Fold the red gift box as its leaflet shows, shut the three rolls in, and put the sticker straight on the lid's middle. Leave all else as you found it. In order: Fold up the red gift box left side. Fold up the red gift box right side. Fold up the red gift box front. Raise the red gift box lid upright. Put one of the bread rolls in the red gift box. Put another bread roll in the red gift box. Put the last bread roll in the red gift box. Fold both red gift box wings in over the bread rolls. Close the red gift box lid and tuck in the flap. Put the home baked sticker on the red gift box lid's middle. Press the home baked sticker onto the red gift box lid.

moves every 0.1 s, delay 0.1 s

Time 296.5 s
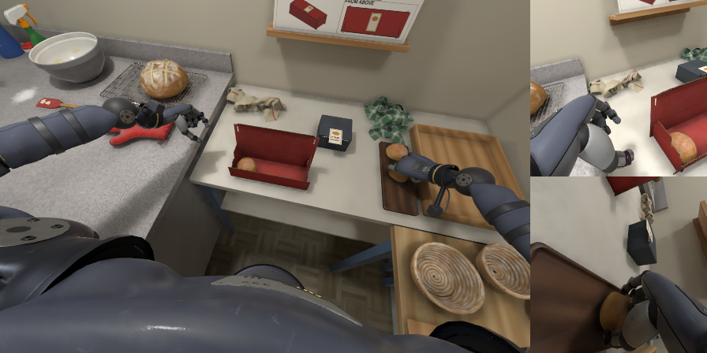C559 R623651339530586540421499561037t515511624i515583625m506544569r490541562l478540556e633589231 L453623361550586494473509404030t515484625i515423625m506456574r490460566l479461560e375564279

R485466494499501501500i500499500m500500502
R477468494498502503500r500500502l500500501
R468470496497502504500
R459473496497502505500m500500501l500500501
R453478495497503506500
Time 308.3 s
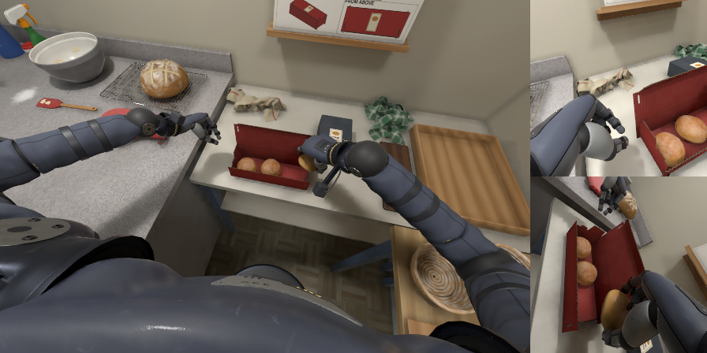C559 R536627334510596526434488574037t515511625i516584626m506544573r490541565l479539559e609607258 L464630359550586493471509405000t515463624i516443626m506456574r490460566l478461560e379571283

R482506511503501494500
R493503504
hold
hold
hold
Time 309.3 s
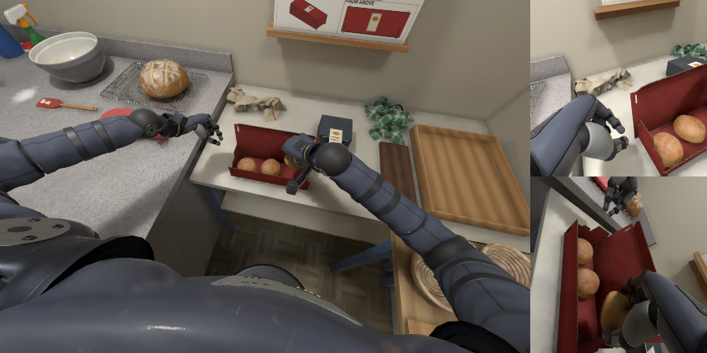C559 R528635340517595528434490575037t515511625i516584626m506544573r490541565l479539559e599611263 L465630358550586492470509405000t515463624i516443626m506456574r490460566l478461560e380572283

R501535503496500505500e501505492
R501528502497500505500e500504493
R500519500498500504500t500499500i499500500
Rt500495500i500504500
Rt500491500i500508500m500500501r500499501l500500501
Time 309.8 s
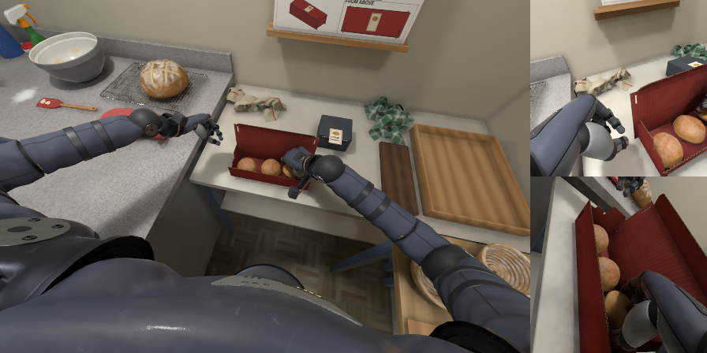C559 R529652342509597522435489575037t515511625i515584626m506544573r490541565l479539559e599614259 L465630358550586492470509405000t515463624i516443626m506456574r490460566l478461560e379572283

Rt500491500i500508500
R500500501
hold
hold
hold
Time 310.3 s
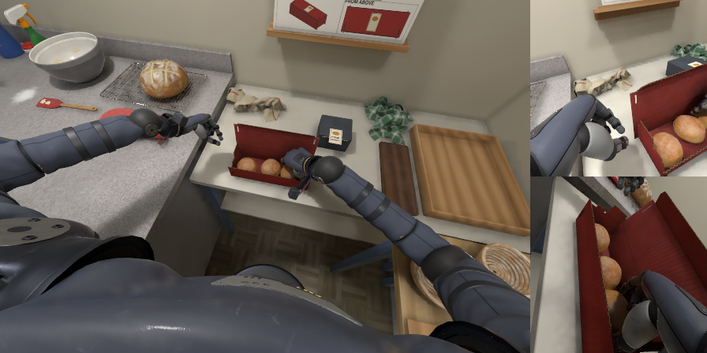C559 R529653342509597522435489575052t515501625i515593626m506544574r491540566l479539560e599614259 L465630358550586492470509405000t515463624i516443626m506456574r490460566l478461560e379572283

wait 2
R500486498502500498500 L501501500
R499471496503500496500t500503500i500497500 L502502499
R501462493503500496500t500511500i500490500 L502502499
R504461490503500497500i500490500 L503501499
R510464487501501501500t500510500i500490500 L503502499
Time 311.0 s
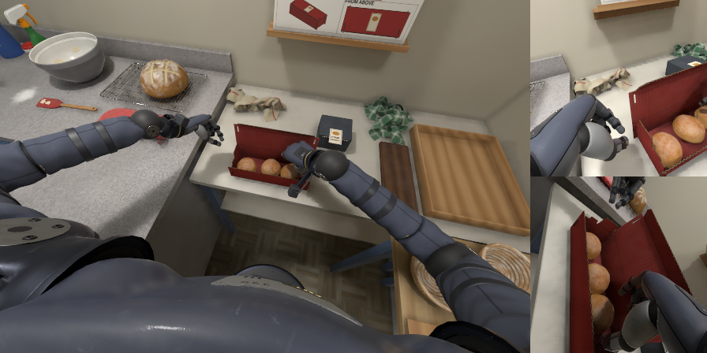C559 R529641340513596526435489575043t515507625i515586626m506544574r491540566l479539560e600612260 L466631358550586492470509405000t515463624i516443626m506456574r490460566l478461560e380573283

R515468487498502506500t500509500i500489500 L503502499
R518478490496505510500t500509500i500489500 L503502499
R519487494495507512500t500509500i500487500 L503501499
R516495499495510513500t500509500i500486500 L502502499
R513499503495512513500t500510500i501486500 L502502500
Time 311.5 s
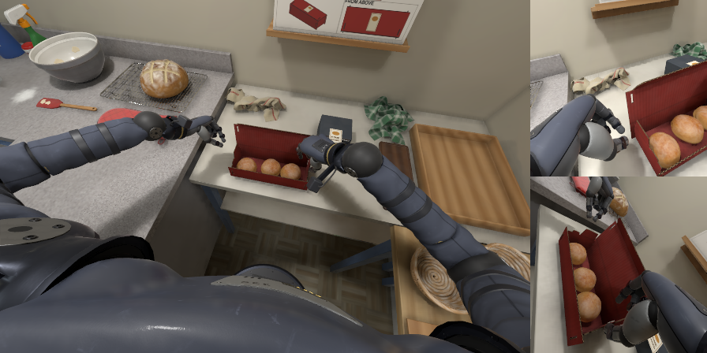C559 R537628335501598521443483581020t515521625i515569626m506544574r491540566l479539560e608609256 L467632358550586492470509405000t515463624i516443626m506456574r490460566l478461560e380574284

R511501504495512512500t500511499i501492499 L502502500
R511501504496512512500t500512499i501494499 L502502499
R511501504496513512500t500507498i501490497m500500499r500500499l500500499 L503502499
R511501503495513512500t500501500i500499500m500499500r499500500l500499500 L503501499
R511501503495513512500t500501500 L502501499
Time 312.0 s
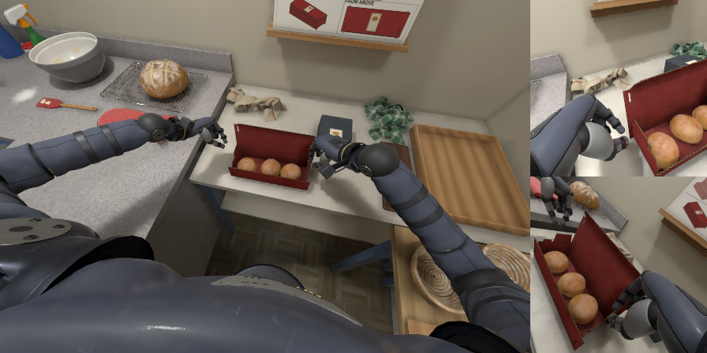C559 R542628336482597514468480593000t515536623i517553624m506544574r491540566l479539559e609611250 L469633358550586492470509405000t515463624i516443626m506456574r490460566l478461560e381575284

R511501503496512512500t501510497i501493497m500500499r500501499l500500499 L502502499
R511501503496512512500t500501501i500501501m500501500r500501500l500501500 L503502499
R511501504496513512500t500503499i500496499 L503502500
R511501503495513512500t500504499i501495499m500500497r500500497l501500497 L503502500
R511502503495512512500t500499501i500503501m500500501r500500501l501500500 L502502499
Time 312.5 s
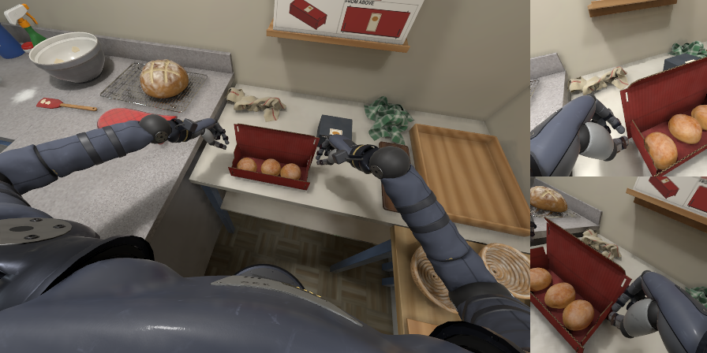C559 R547629338463592513495484599000t516539623i517552624m506544574r490541566l478539559e608615244 L470634357550586492470509405000t515463624i516443626m506456574r490460566l478461560e381576285

R509505503496511510500l500500501e498504492 L502502499
R506509502497509508500m500500502r500500502l500500502 L502501499
R502514502498506505500 L502501500
R499517502499503503500 L502501500
R498511501 L502501500
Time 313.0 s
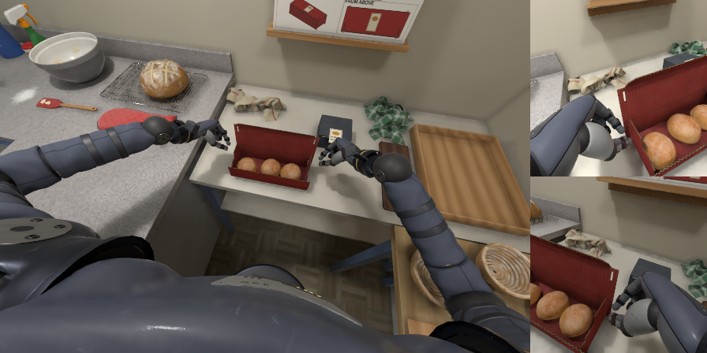C559 R550633339452586514512491599000t515537625i516556626m506544574r490540566l479539559e606617240 L471635357550586492470509405000t515463624i516443626m506456574r490460566l478461560e382577285

L501501499
hold
hold
hold
hold
R494504501 L505503499
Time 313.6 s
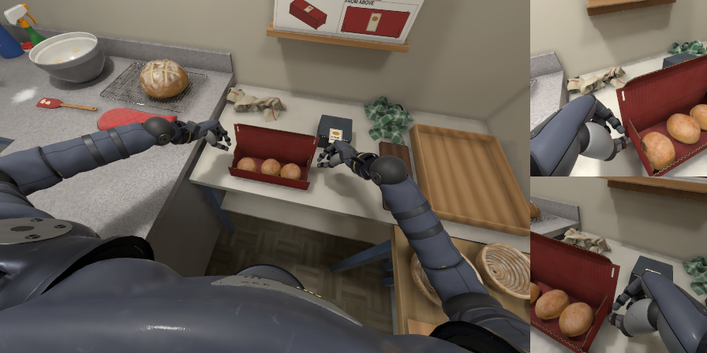C559 R550635339451586514513491599000t515537625i516556626m506544574r490540566l479539559e605618239 L472635357550586492470509405000t515463624i516443626m506456574r490460566l478461560e382578285

R489506503 L511505498
R486506504 L514505497
R486503504500501500500 L514503497
R486501503 L514502497
R486501503 L514502497
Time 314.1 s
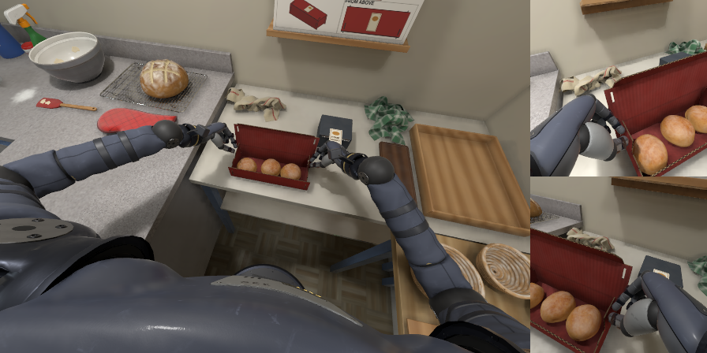C559 R544637341451586515513491599000t515537625i516556626m506544574r490540566l479539559e601620241 L477637356550586492470509405000t515463624i516443626m506456574r490460566l478461560e385582286

R486504503 L514504497
R487507502 L513507497
R489510502i499501500 L510510497i499500500
R492513501 L507512498
R496515500 L504515499
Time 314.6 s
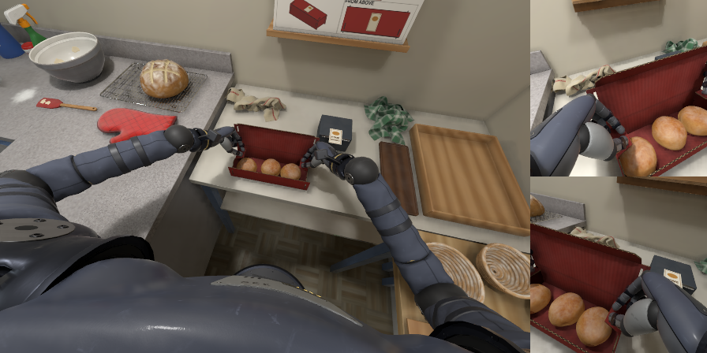C559 R537641343451586515513491599000t515537625i516557626m506544574r490540566l479539559e595623243 L484641354550586492470509405000t515462624i516443626m506456574r490460566l478461560e388588287

R500513500 L501513500
R501500500500499500500 L500499500
R501485500500498500500t499500500 L499485500501501500500
R501481498501495498500 L498482499501505502500
R502486496501492496500 L497486497502508503500
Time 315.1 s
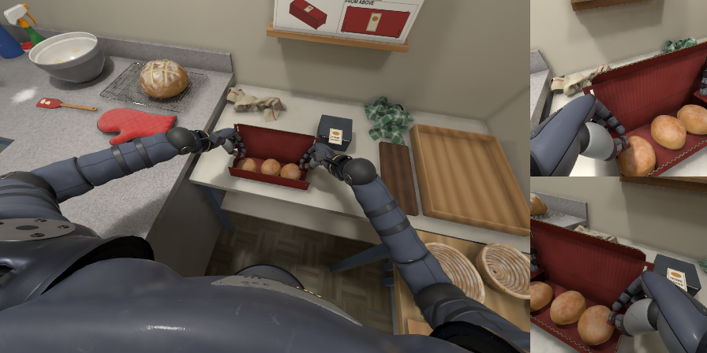C559 R537640342451586514511491599000t515537625i516557626m506544574r490540566l479539559e595623243 L484641354550586492468509406000t515463624i516443626m506456574r490460566l478461560e389589287

R502492495500488495500 L496492496503512504500
R502496494500485494500 L496496495503515505500
R502499493500484494500 L495498495503516506500
R502500492501484494500 L495500494503517506500
R502500492501483493500 L496500493503517506500
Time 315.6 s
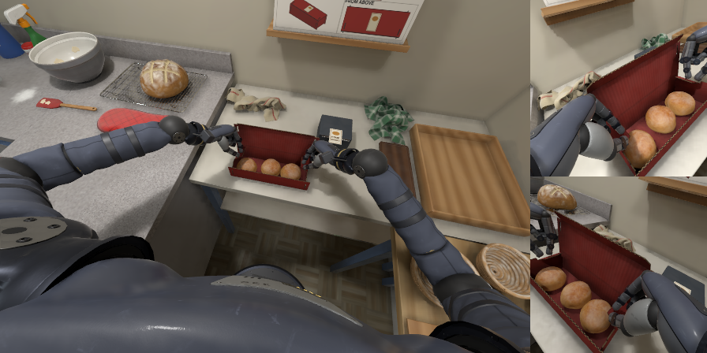C559 R538638339458591503486490598000t515537625i516557626m506544574r490540566l479539559e603617247 L481638351539591486445510417000t515463624i516443626m506456574r490460566l478461560e387581290

R502499492501483493500 L495500493503517506500
R502500492500483493500 L495500493504517506500e501494505
R501500492500484493500 L495500493504517506500e501495505
R502500492500484493500 L495499494503516506500e502497505
R501500493500484494500 L496500494503515505500
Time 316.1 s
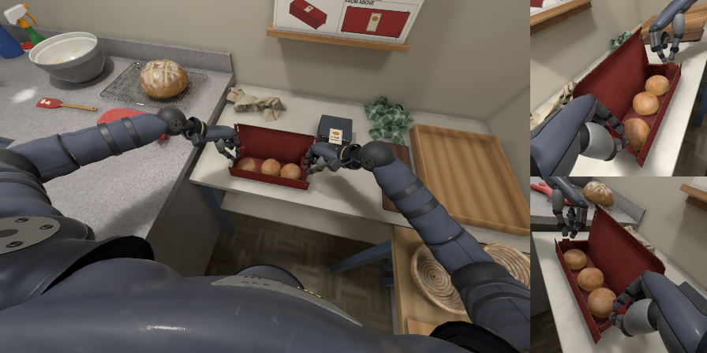C559 R539638334471596494455493589000t515537625i516557626m506544574r490540566l479539559e609610251 L478638347523596482421507438000t515463624i516443626m506456574r490460566l478461560e387578293

R501499496500490497500 L498500496502510503500
R500500498
hold
R500500500500500500500
R500500500 L500500500
R500503500 L499503500
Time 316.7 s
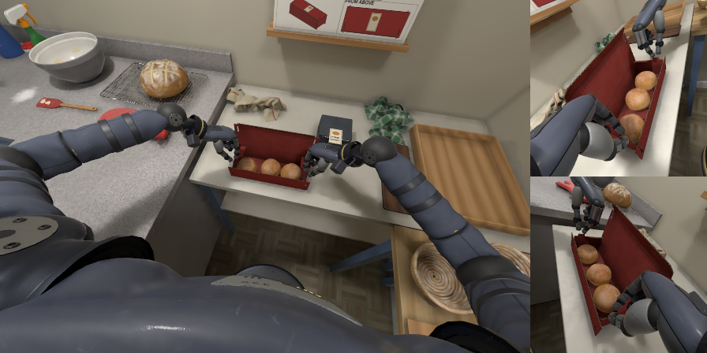C559 R540638332476597490445495583000t515537625i516557626m506544574r490540566l479539559e611608254 L477638346517597482415505448000t515463624i516443626m506456574r490460566l478461560e388578294

R501506500 L499506500
R501506499 L499506500
R501505499 L500505500
R501504500 L500504500
R501503500 L499504500
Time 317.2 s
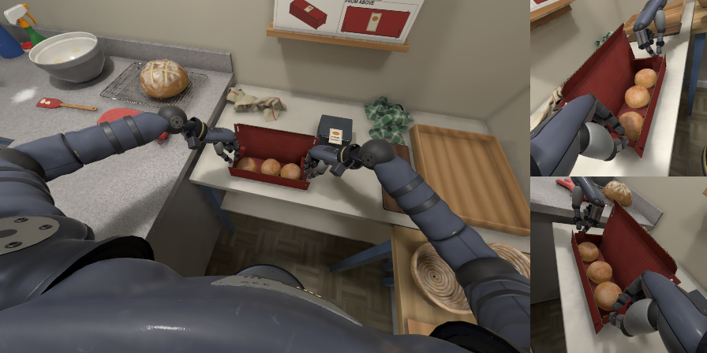C559 R540641332476597490445495583000t515537625i516557626m506544574r490540566l479539559e611608253 L477640346517597482415505448000t515463624i516443626m506456574r490460566l478461560e388579294

R500502500
Ri500499500
Li500501500
hold
hold
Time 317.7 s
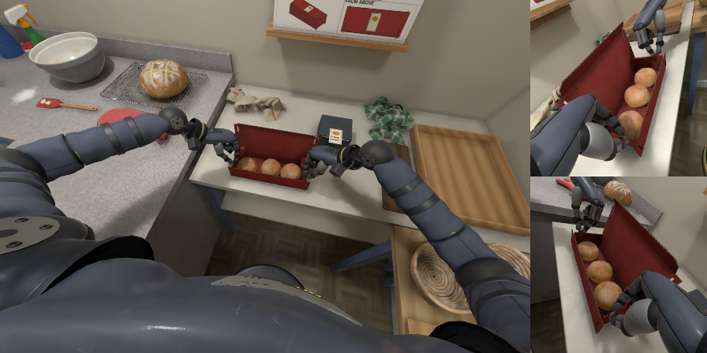C559 R540641332476597491445495583000t515537625i516557626m506544574r490540566l479539559e611609253 L477641346517597482415506448000t515463624i516443626m506456574r490460566l478461560e388579294

R501501500 Li500501499
hold
R501500500
hold
Ri500499499
hold
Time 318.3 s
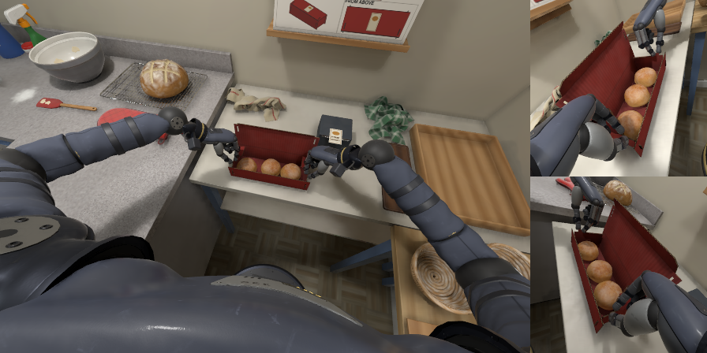C559 R540641332476597490445495583000t515537625i516557625m506544574r490540566l479539559e611609253 L477641346517597482415505448000t515463624i516443625m506456574r490460566l478461560e388579294

Rt500496500i500503499 Lt500505500i500496500
Rt500494500i499507499 Lt500506500i499493500
R500498500i499507500 L499498500i499493500
R500493499501501500500 L497492502499499501500i499496500
R498489497502502500500t500505500i500499501 L494485504498498501500t500504500i500496500
R495490494504504500500 L485481509495496501500t500508500i500493500
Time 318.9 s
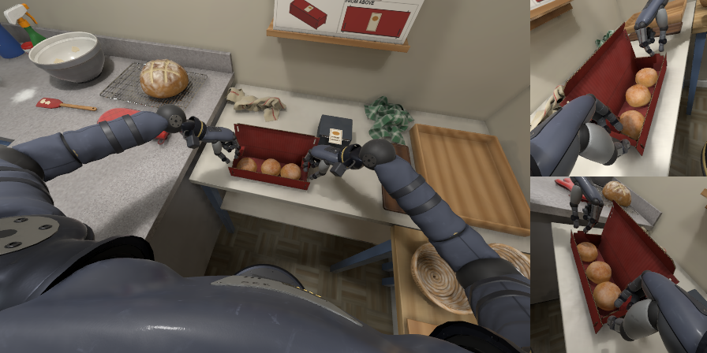C559 R540639332476597492446494584007t515532625i515563625m506544574r490540566l479539559e611608253 L476639347517597481415504447007t515469624i515437625m506456574r490460566l478461560e388579293

R492493491506507500500i500496501 L477480515492493501500t500505500i500496500
R489497488508510500500i500495500 L472479523489491501500t500511500i500490500
R487499485510513500500t500504499i500496499 L473480530488490502500t500517500i500484500
R485500484511514501500t501500500i500497500 L483482539488491503500t500523500i500477500
R485500484511514501500t500499500i500499500 L496485545489492504500t500526500i500475500
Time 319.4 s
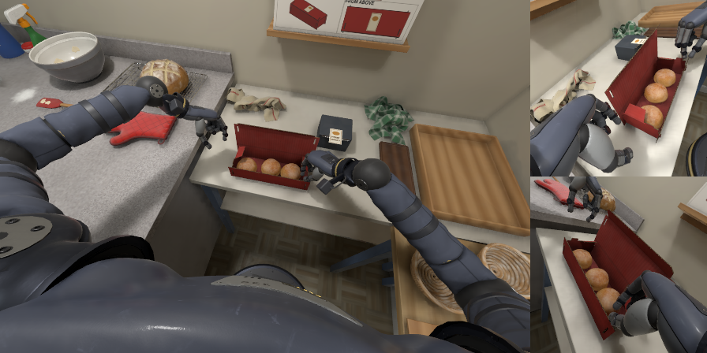C559 R535637327476597509461482590000t515539624i516557625m506544574r490540566l479539559e610613245 L463628358518593467424492436032t515485624i515420625m506456574r490460566l478461560e388574295

R486501485511514501500 L508488548490492504500t501520499i500481499e538500539
R485501486512514500500 L517492547491492504500t500514498i500487498e544497540
R482503488512513499500 L527496539491492504500
R480505491512513499500 L535502529490490503500
R478507495513513498500e455518469 L544508520490489502500
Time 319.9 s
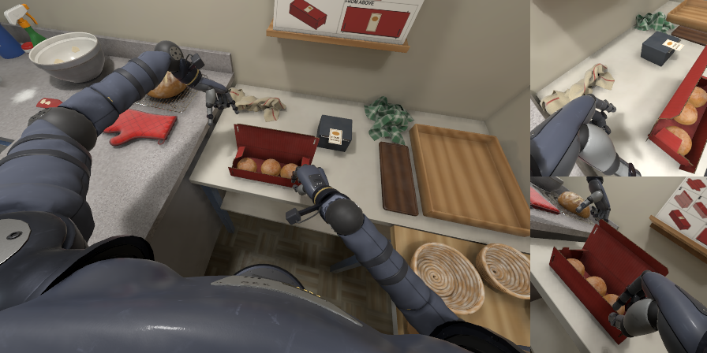C559 R526638320481592535484462591000t515537624i516557626m506544574r490540566l479539559e595626227 L471624380519586452435475428071t515511623i515394624m506456574r490460566l478461560e408575314

R476509498514512497500 L550512512491488501500
R474510500514511496500 L553512505492489501500
R474511499514511496500e452506477 L553510499494491501500
R474510500515512496500e460503486 L553505493497494500500
R474510501515511496500e463501492 L553502488499497500500
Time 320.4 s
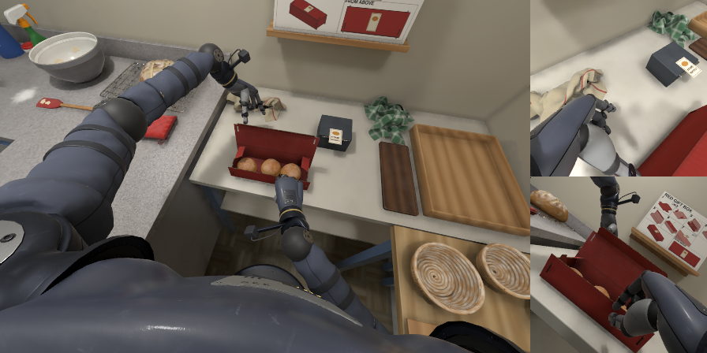C559 R514642320495581559501441581000t515537624i516557626m506544574r490540566l479539559e570632212 L498628384528578444450462422071t515512623i515394624m506456574r490460566l478461560e430577324

R476510503513510497500 L554501485
R480509506511508498500 L550500484500500500500
R488507512508506498500 L531499490
R496506516505504499500 L511500496e504497502
R499503512 L501500500
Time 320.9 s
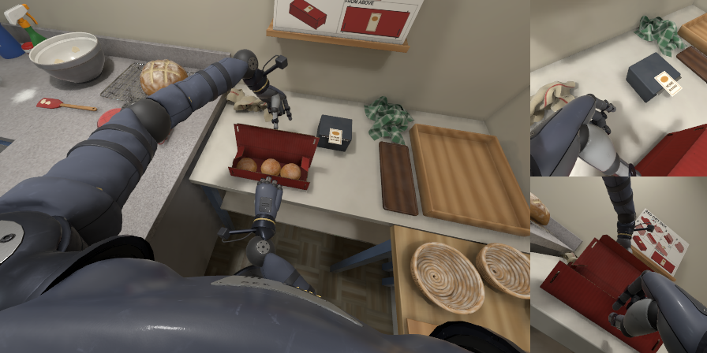C559 R504647325509568573509426567000t515537624i516557626m506544574r490540566l479539559e554633213 L520629378528578444451461422071t515512623i515394624m506456574r490460566l478461560e442578325

hold
hold
R501500499
hold
hold
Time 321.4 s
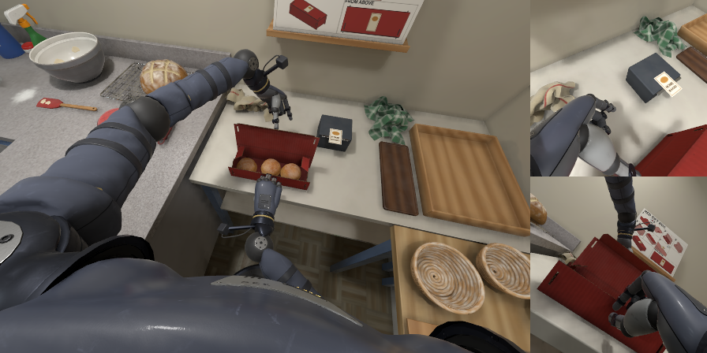C559 R504647327509567574510426566000t515537624i516557626m506544574r490540566l479539559e553633216 L521628378529578444451462422071t515512623i515394624m506456574r490460566l478461560e441577326

hold
L499501500
hold
L500500500
hold
hold
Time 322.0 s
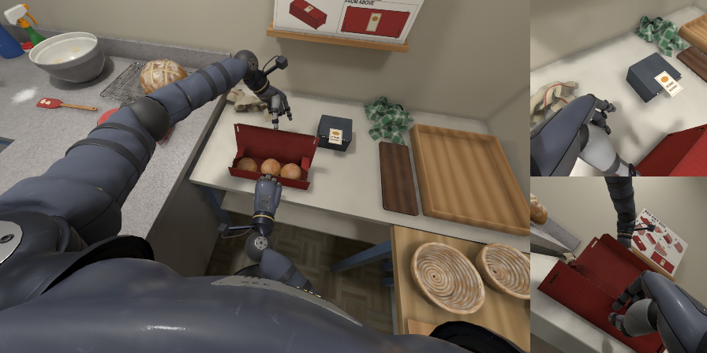C559 R504647327509567574510426566000t515537624i516557626m506544574r490540566l479539559e553633216 L520629378529577444451461422071t515512623i515394624m506456574r490460566l478461560e441577326

Lm500500501
Li502500500m499499511r500501505l501500501
Li504500500m498488532r499499525l502503513
Li505499500m498459546r496473550l499491537
Lm499446538r497442548l493459546
Lm500456517r499442528l491438529
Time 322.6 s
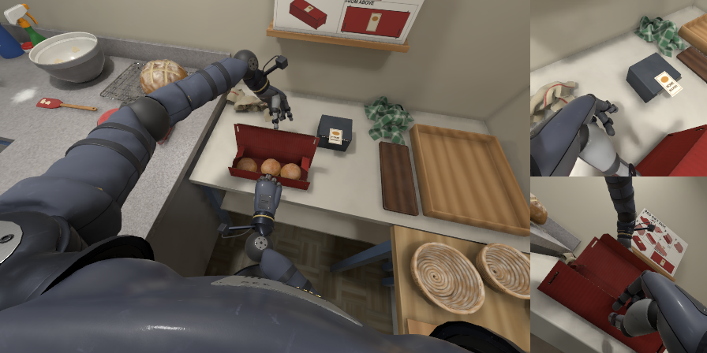C559 R504647327509567574510426566000t515537624i516557626m506544574r490540566l479539559e553633216 L520629378529577444451461422082t515512623i520397625m504432618r488449608l479460588e442577326

Lm500477501r500459505l494447505
Lm500488499l499475494
Lr500492498l501490495
Lr500497499
Ll500497499
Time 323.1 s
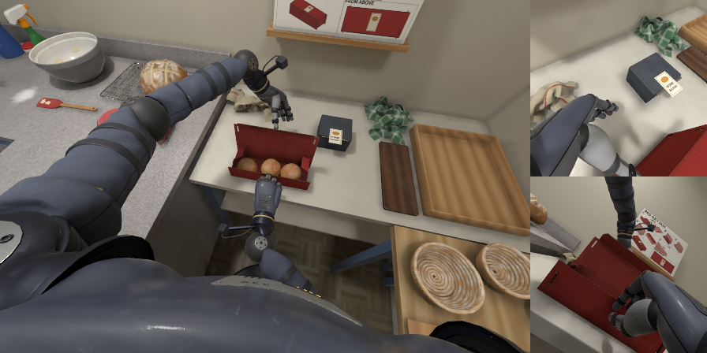C559 R504647327509567574510426566000t515537624i516557626m506544574r490540566l479539559e553633216 L520629378529577444451461422096t515512623i520396625m504394625r487394622l472398603e442577326

Ll500499499
hold
hold
hold
hold
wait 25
